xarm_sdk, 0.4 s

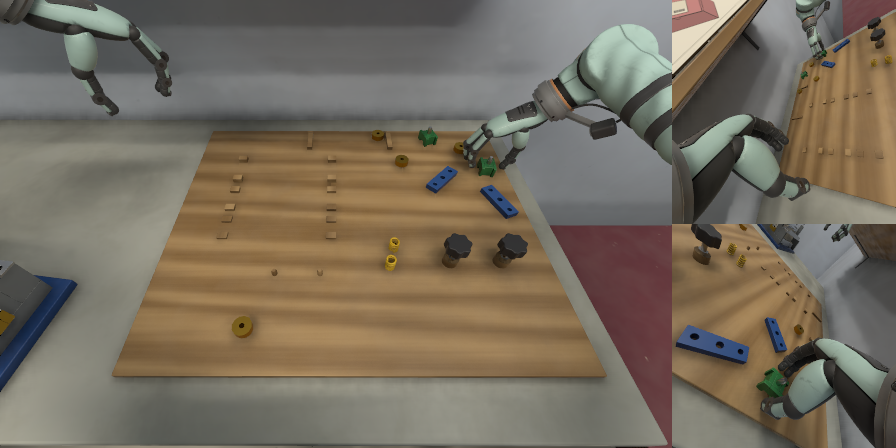R 671 -278 30, 0 0 -100, 16 99 0, 41, tips 12 13 104, 17 66 105, 4 66 106. L 589 241 204, 0 0 -100, -71 71 0, 50, tips 13 -8 104, 17 -71 105, 3 -71 105. Base. Head 0 34. Camera 234 0 400, 62 0 -78, 0 -100 0
right.set_servo_cartesian([671.2, -277.5, 29.5, -179.8, 0.2, 170.6])
right.set_gripper_position(432)
right.move_thumb(12.5, 12.8, 104.3)
right.move_index(17.3, 66.2, 105.5)
right.move_middle(3.6, 66.5, 105.7)
left.set_servo_cartesian([588.8, 241.5, 203.8, 179.9, -0.1, -134.9])
left.set_gripper_position(531)
left.move_thumb(12.7, -7.7, 104.1)
left.move_index(17.4, -70.7, 105.3)
left.move_middle(3.1, -70.6, 105.0)
base.move(0.0, 0.0, 0.0)
head.move(0.0, 34.4)

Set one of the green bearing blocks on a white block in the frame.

right.set_servo_cartesian([671.2, -277.5, 29.7, -179.8, 0.1, 170.6])
right.set_gripper_position(273)
right.move_thumb(12.6, 20.5, 104.4)
right.move_index(17.2, 57.1, 105.5)
right.move_middle(3.6, 58.2, 105.0)
left.set_servo_cartesian([588.8, 241.5, 203.7, 179.9, -0.2, -134.9])
left.set_gripper_position(530)
left.move_thumb(12.6, -8.1, 104.1)
left.move_index(17.0, -70.6, 105.1)
left.move_middle(3.2, -70.4, 104.9)
base.move(0.1, 0.0, 0.0)
